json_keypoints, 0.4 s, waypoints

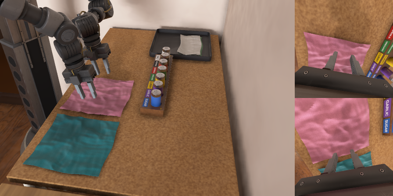R 497 -143 69, 20 10 -97, 88 41 22, 40. L 421 20 70, 20 9 -98, 88 41 22, 40. Base. Camera 1158 -674 677, -46 65 -61, 81 58 0
{"right": {"points": [473.4, -154.4, 186.2, 470.9, -155.1, 62.6, 523.9, -130.5, 75.9]}, "left": {"points": [397.1, 9.2, 186.6, 447.8, 32.5, 76.2, 394.6, 7.8, 62.9]}, "base": [0.0, 0.0, 0.000]}

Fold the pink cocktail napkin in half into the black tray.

{"right": {"points": [503.5, -134.5, 136.9, 476.3, -147.1, 16.9, 530.3, -121.4, 16.9]}, "left": {"points": [425.6, 27.3, 137.3, 452.9, 40.4, 17.4, 398.5, 15.0, 17.2]}}
